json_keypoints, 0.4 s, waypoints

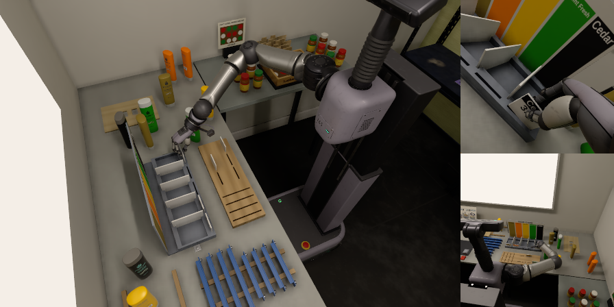R 579 -237 40, 11 14 -98, 99 7 12, 0, tips 12 34 103, 19 45 106, 5 43 105, -8 36 47. Base. Camera 677 472 955, -24 -55 -80, -92 39 1
{"arm": {"points": [565.6, -254.6, 158.1, 569.1, -238.1, 38.9, 588.9, -236.6, 41.3], "thumb": [12.4, 33.9, 103.3], "index": [18.9, 44.7, 105.6], "middle": [4.5, 43.4, 104.8], "ring": [-8.5, 36.4, 46.8]}, "base": [0.0, 0.0, 0.000]}

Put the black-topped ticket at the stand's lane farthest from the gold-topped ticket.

{"arm": {"points": [564.8, -248.9, 154.8, 568.8, -238.1, 35.0, 588.6, -236.7, 37.4], "thumb": [15.2, 63.9, 85.9], "index": [15.8, 27.1, 96.6], "middle": [3.9, 26.0, 93.4], "ring": [-8.4, 36.4, 46.7]}, "base": [0.1, 0.0, 0.000]}
